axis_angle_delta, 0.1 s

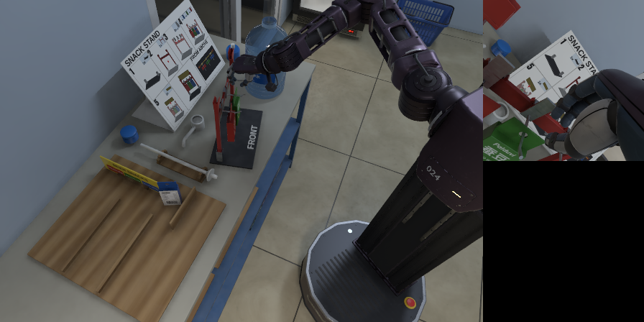R 296 -583 253, 5 -32 -95, 65 -71 27, 14, tips 13 26 105, 20 53 105, 5 53 105, -9 34 55, -18 33 49. Base. Camera 695 94 962, -30 -49 -82, -86 52 0

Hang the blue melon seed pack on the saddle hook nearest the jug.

position: 0.7 2.8 2.3; rotation: 0.05 0.20 0.98 8.6; gripper: 1.4; thumb: 0.0 0.0 0.0; index: 0.0 -0.1 0.0; middle: 0.0 0.0 0.0; ring: 0.0 0.0 0.0; little: 0.0 -0.1 0.1
base: 0.0 0.0 0.0
